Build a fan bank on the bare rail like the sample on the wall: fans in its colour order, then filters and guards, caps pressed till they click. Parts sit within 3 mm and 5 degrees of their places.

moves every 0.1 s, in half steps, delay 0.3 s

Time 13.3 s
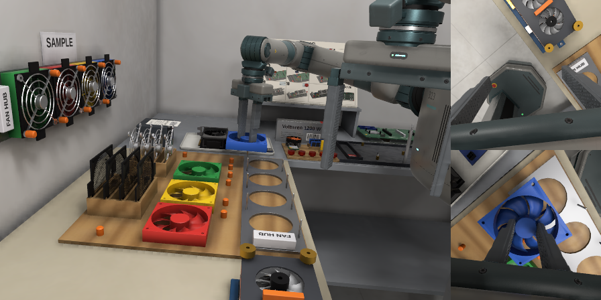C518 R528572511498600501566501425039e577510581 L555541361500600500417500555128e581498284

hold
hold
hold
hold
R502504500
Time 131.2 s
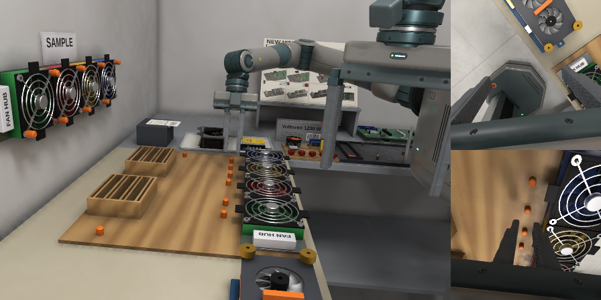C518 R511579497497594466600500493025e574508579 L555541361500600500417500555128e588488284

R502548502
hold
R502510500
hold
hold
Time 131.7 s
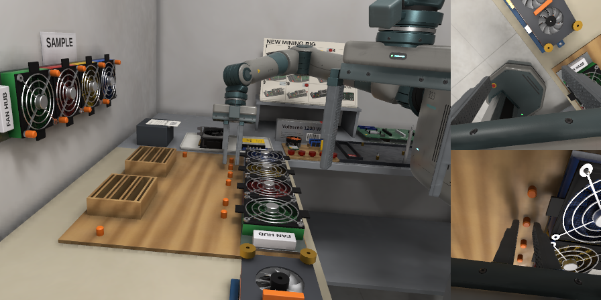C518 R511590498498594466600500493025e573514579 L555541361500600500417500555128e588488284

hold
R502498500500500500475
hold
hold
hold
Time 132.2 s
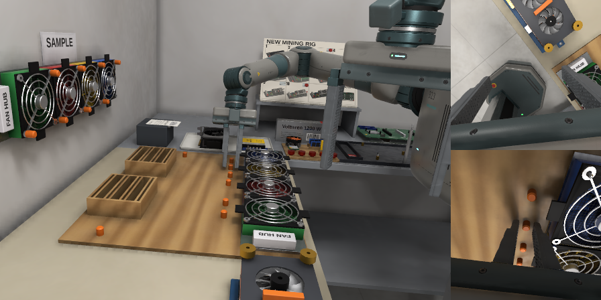C518 R511591498497594466600500493024e573514579 L555541361500600500417500555128e588488284

R502494500
R502476500
R502452500e500472496
R502422500e500460494
R504404506
R516410525
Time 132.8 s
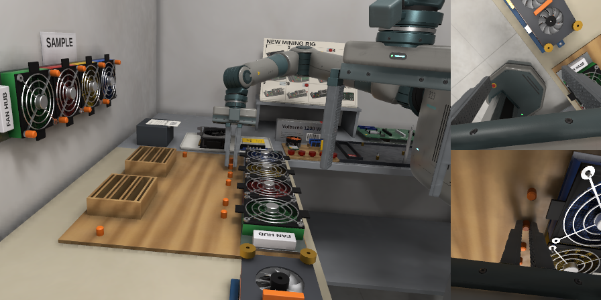C518 R511587498497594466600500493013e574513579 L555541361500600500417500555128e588488284

R530430550
R548458582
R560480605
R564496611
R560506605
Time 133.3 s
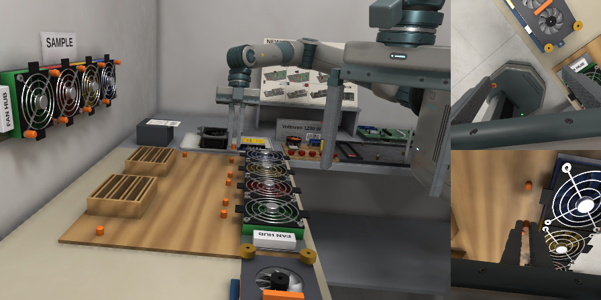C518 R514574503497594466600501493013e580507583 L555541361500600500417500555128e588488284

R548518582502498498500e567514535
R534526557e542514521
R520522532e519508510
Re508508505
hold
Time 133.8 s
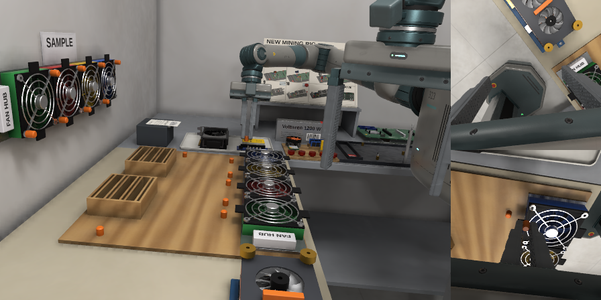C518 R524575522498594466600500494013e596511592 L555541361500600500417500555128e588488284

hold
hold
R502508498
R502516498
R502522498
R502524498
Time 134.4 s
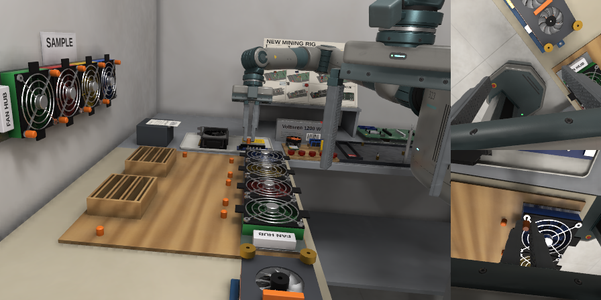C518 R525577524498594466600500494013e598512593 L555541361500600500417500555128e588488284

hold
hold
R502504500
R502502500
hold
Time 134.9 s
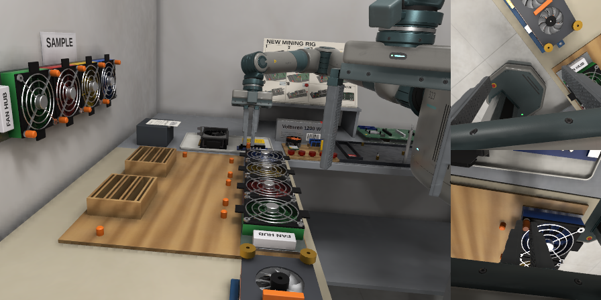C518 R525581523498594466600500494013e598513593 L555541361500600500417500555128e588488284

hold
R502508498
R502516496
R502522496
R502528494
R502528494
R502528494
hold
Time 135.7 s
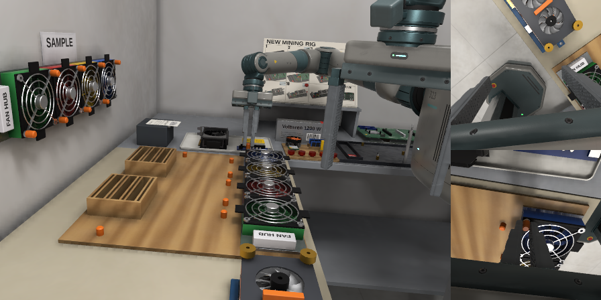C518 R525581523497594466600501494013e598514593 L555541361500600500417500555128e588488284

hold
hold
hold
R502510498
R502504500
R502498502
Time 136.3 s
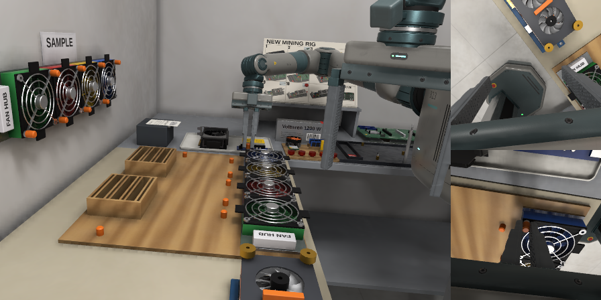C518 R525582523497594466600500494013e597514593 L555541361500600500417500555128e588488284

R502494502
hold
hold
hold
R502496500
R502498500500500500512
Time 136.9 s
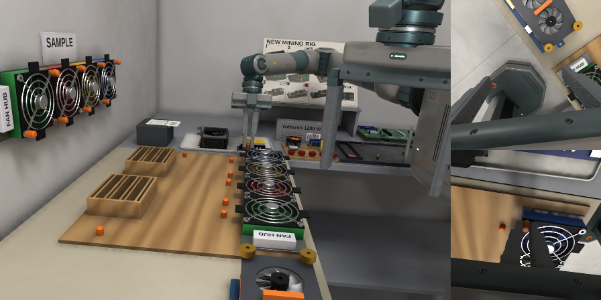C518 R525582523498594466600500494013e597514593 L555541361500600500417500555128e588488284

hold
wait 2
R502494500
R502472500e500482498
R498450498500494500500e494478496
R490446493500478502500e477472486
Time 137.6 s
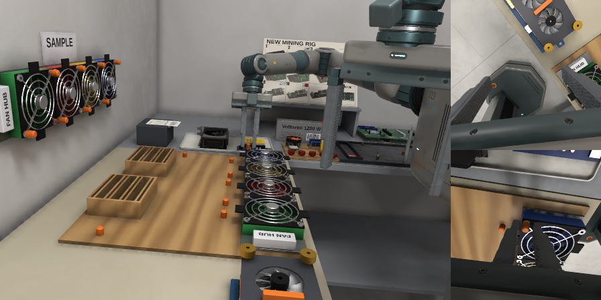C518 R525582523498594466600500494025e597514593 L555541361500600500417500555128e588488284

R481458486500460500500e450480474
R471480480500442500500
R464496477500432500500
R462506477500426500500
R462510477500426500500
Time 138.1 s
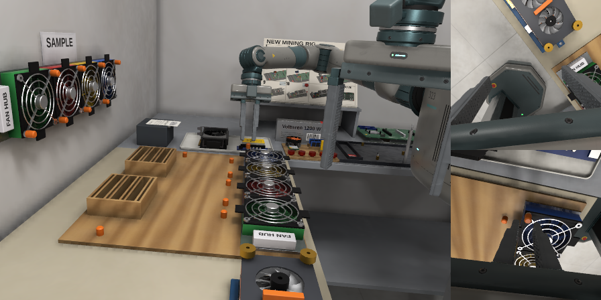C518 R523575523502594466600500506025e592510590 L555541361500600500417500555128e588488284

R462512479500424500500
R462512479500426502500e413502437
R463512481500426502500e417500435
R465512483500432502500
R471510486500442500500
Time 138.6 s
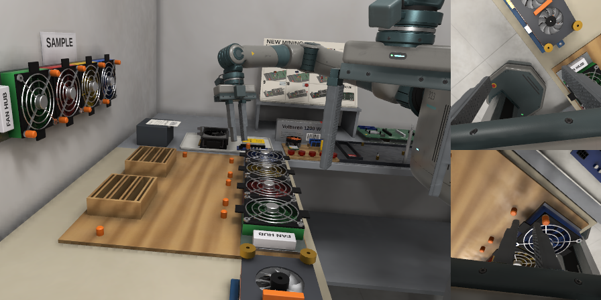C518 R516576518518594471586500552025e576511580 L555541361500600500417500555128e588488284

R479508488500456500500
hold
hold
hold
R500498500
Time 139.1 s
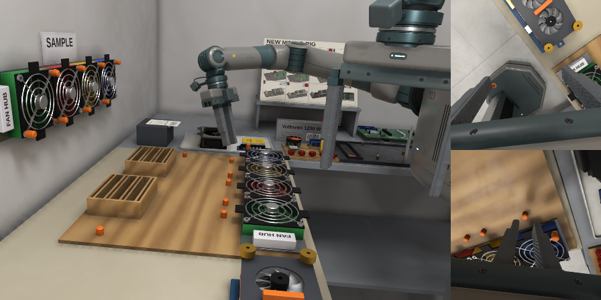C518 R509579515528594479559500581025e564511571 L555541361500600500417500555128e588488284

hold
hold
R506514498502498500500
R512532495
R517550493
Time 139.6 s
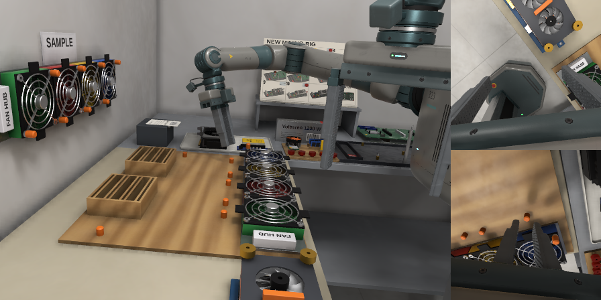C518 R509579515528594480556500583025e564511570 L555541361500600500417500555128e588488284

R519556491
R519554491
R517544491
R512530495
hold
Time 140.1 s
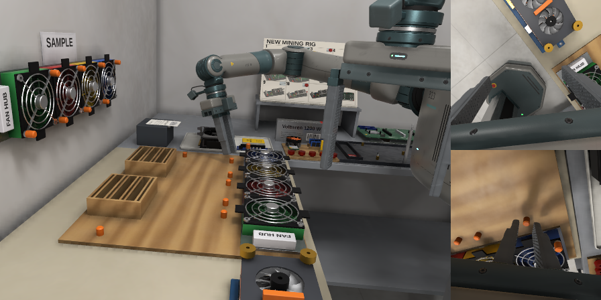C518 R512588514529594482555499583025e564515571 L555541361500600500417500555128e588488284

R504504498
hold
hold
R502498500500500502475
hold
hold
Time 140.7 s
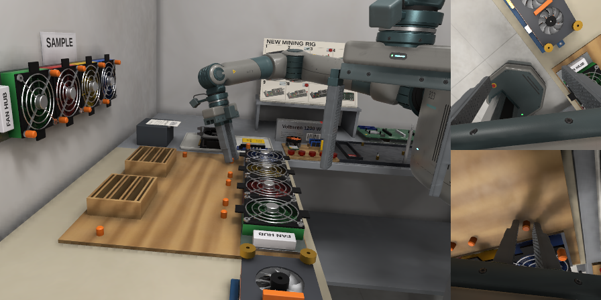C518 R513591513529594481555500583025e564517571 L555541361500600500417500555128e588488284

hold
R500494500
R494474506
R485448509e493472489
R479418516
R481402517
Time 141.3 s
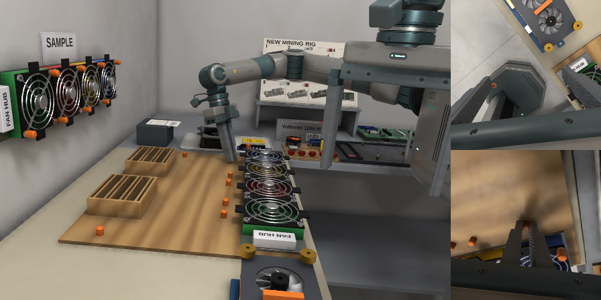C518 R512590513528594481555500583013e565517572 L555541361500600500417500555128e588488284

R508412503
R546434481
R589462461
R623482443e543488537
R644494433e545490538
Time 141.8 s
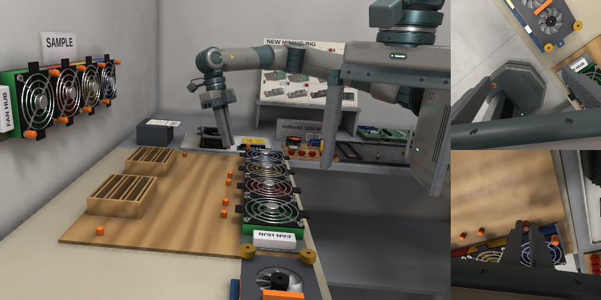C518 R511575514528594482555500583013e565509571 L555541361500600500417500555128e588488284

R652500430e543494535
R648502431e534498527
R635504438e527500520
R606514452e517504513
R575524466e508508507
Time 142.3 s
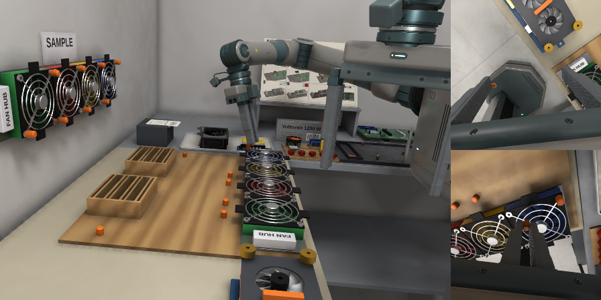C518 R533573504527595482555500583013e574507578 L555541361500600500417500555128e588488284

R544524479
R523516490498500498500
hold
hold
hold
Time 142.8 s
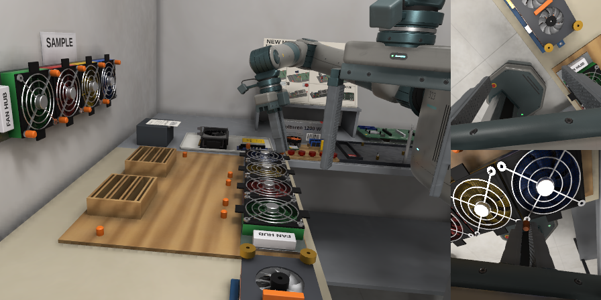C518 R550577496528594482555500583013e576508580 L555541361500600500417500555128e588488284

hold
R500508500
R500516500
R500522500
R500524500
hold
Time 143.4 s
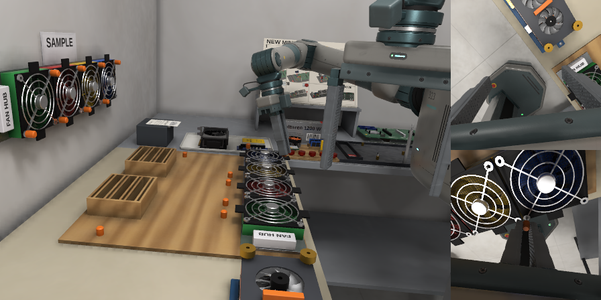C518 R550578496528594481555500583013e576509580 L555541361500600500417500555128e588488284

R502514500
hold
hold
R502510500
R504516498
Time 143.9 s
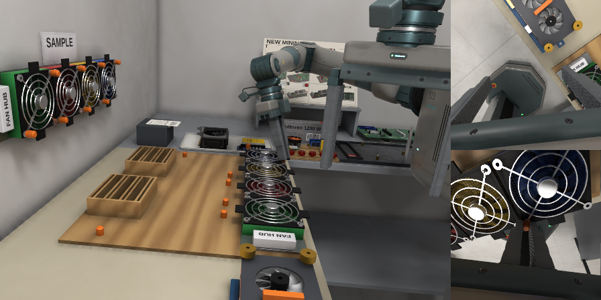C518 R550581496528594481555500583013e576510580 L555541361500600500417500555128e588488284

R506522498
R506528498
R506528496
hold
hold
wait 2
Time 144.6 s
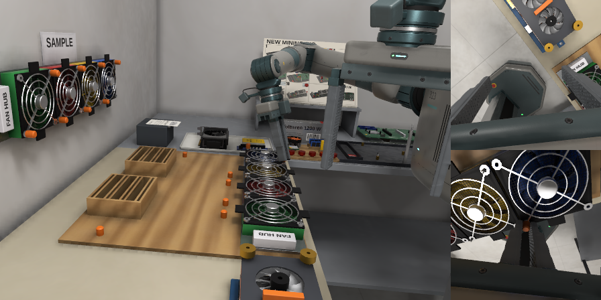C518 R550582496528594481555500583014e576511580 L555541361500600500417500555128e588488284

R502512498
R502504500
R500500500
R500496500
R500494500
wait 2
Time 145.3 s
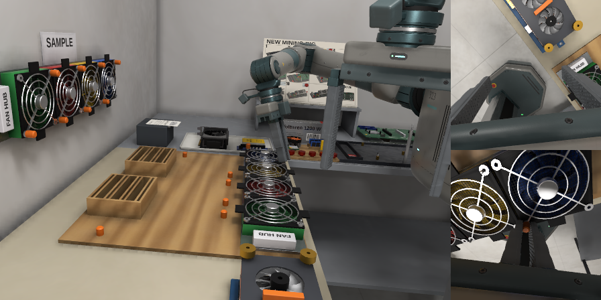C518 R550582496529594481555500583013e576511580 L555541361500600500417500555128e588488284

hold
R500496500
R500498500500500500512
hold
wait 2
R502496500
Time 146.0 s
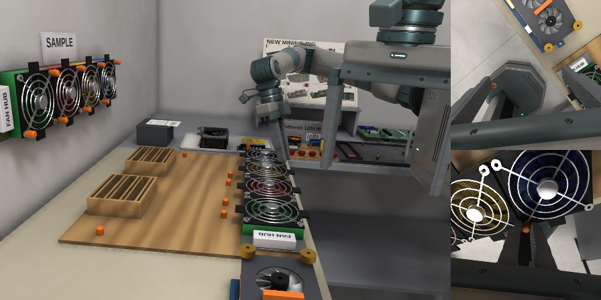C518 R550582496529594481555500583025e576511580 L555541361500600500417500555128e588488284

R500478500
R494458498e496476494
R471450492500498500500e481470480
R443456484500494500500
R410476475500490500500
R384494467500486500500
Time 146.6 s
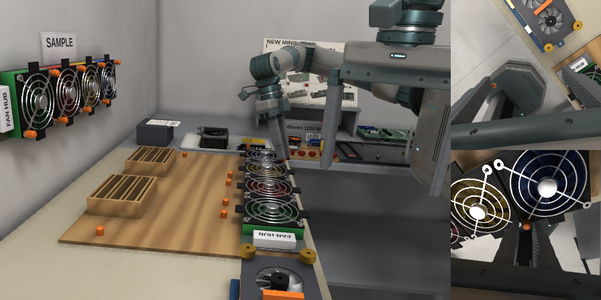C518 R549578496529594481555500584025e575509580 L555541361500600500417500555128e588488284

R367508462500484500500e409504413
R361516461500482502500e405510402
R365518461500484502500e411512401
R374518464500484502500e421514404
R396514470500488502500
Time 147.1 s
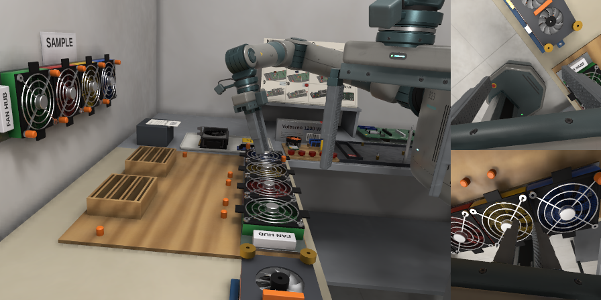C518 R528576490531594484548500588025e561508567 L555541361500600500417500555128e588488284

R421510478
R451506488
hold
R492502499500498502500
hold
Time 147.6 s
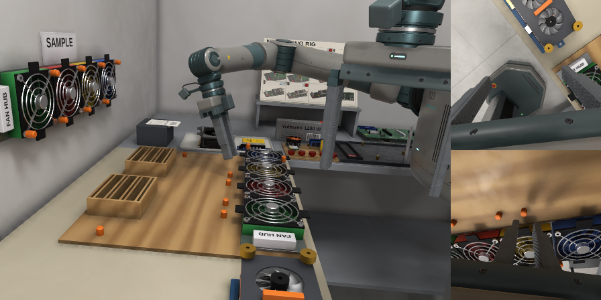C518 R508578484532594486541500591025e549510552 L555541361500600500417500555128e588488284

hold
hold
R508514499
R512530497
R518548495
R520556496
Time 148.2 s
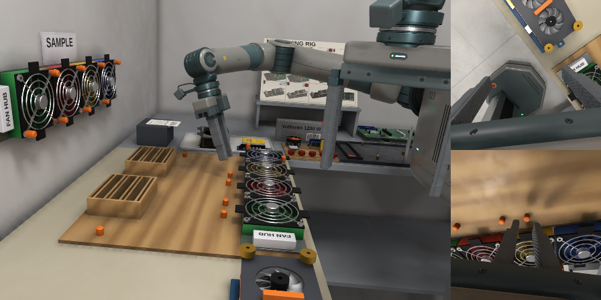C518 R507579484532594486540500592025e549510551 L555541361500600500417500555128e588488284

R520552496
R518544495
R512528497
hold
hold
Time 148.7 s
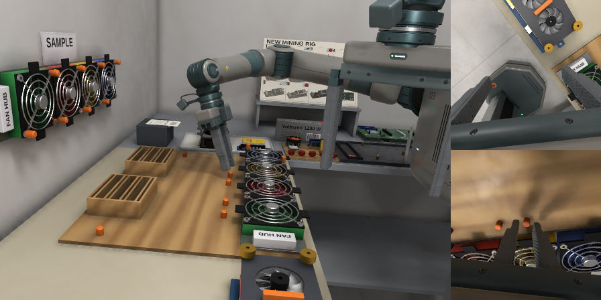C518 R510588483532594486540500592025e549515552 L555541361500600500417500555128e588488284

hold
hold
hold
hold
R502498500500500502475
hold
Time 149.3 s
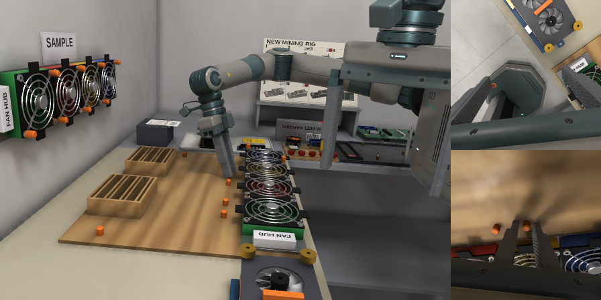C518 R511591483532594486540500592025e549516552 L555541361500600500417500555128e588488284

hold
R502498502500500500500
R498486504
R489464507
R481436511e495466488
R475410514e497450486
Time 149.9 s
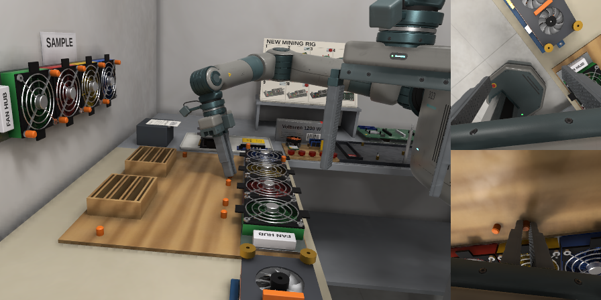C518 R511591483531594486540500592013e549516553 L555541361500600500417500555128e588488284

R488406521
R520420530
R557448539
R587474545
R591500543
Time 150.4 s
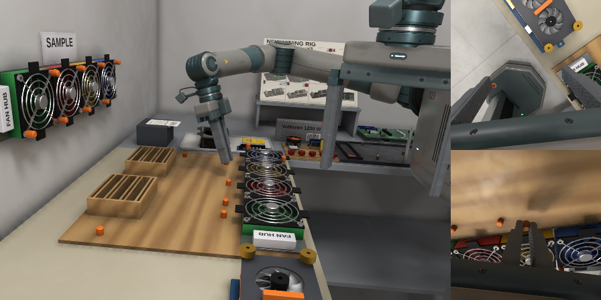C518 R508578485531594486540500592013e550508553 L555541361500600500417500555128e588488284

R576518534
R550524522
R529520510
hold
hold
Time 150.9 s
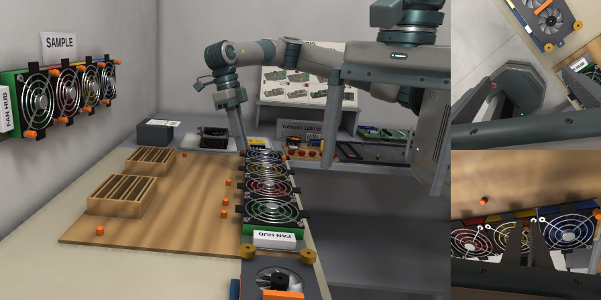C518 R522576492531594486540500592013e559508564 L555541361500600500417500555128e588488284

hold
hold
hold
R502508502
R502516502
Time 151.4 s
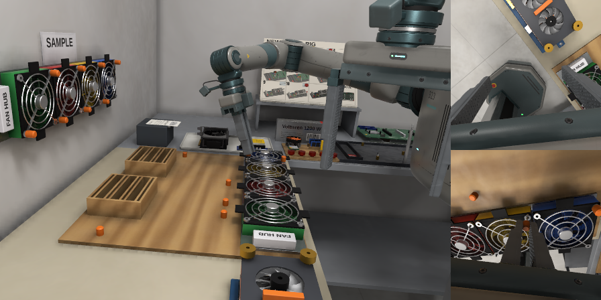C518 R524577493531594486540500592013e560509565 L555541361500600500417500555128e588488284

R502522502
R500524502
hold
R502510502
hold
hold
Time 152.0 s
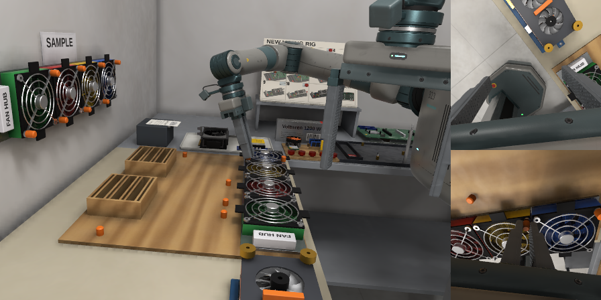C518 R524581493531594486540500592013e560511566 L555541361500600500417500555128e588488284

R504510500e498498498
R504516500
R506522500
R506528498
R506528498
hold
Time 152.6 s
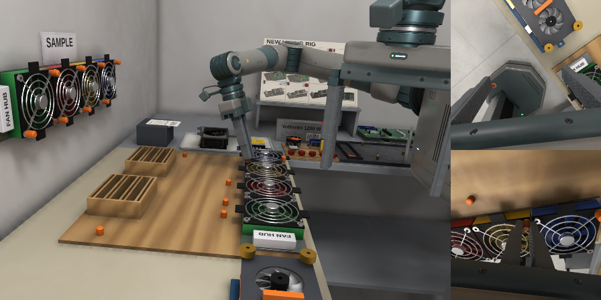C518 R524581493531594486540500592013e560510566 L555541361500600500417500555128e588487284

hold
hold
hold
hold
R504514500
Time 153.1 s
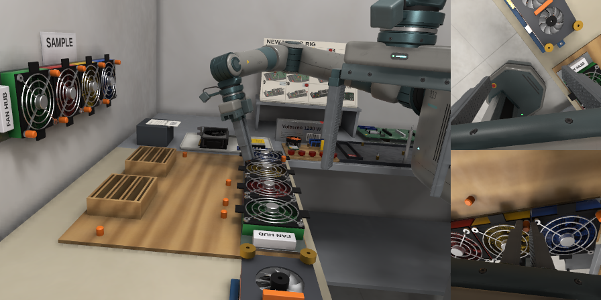C518 R524582493531594486540500592013e559511565 L555541361500600500417500555128e588487284

R502506500
R502500502
R500496502
R500494502
hold
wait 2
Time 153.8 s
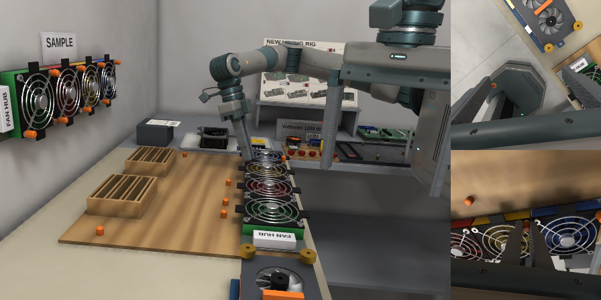C518 R524582493532594486540500592013e559511565 L555541361500600500417500555128e588488284

R500496502
R500498502500500502512
hold
hold
R502500500500500500500
R502494498
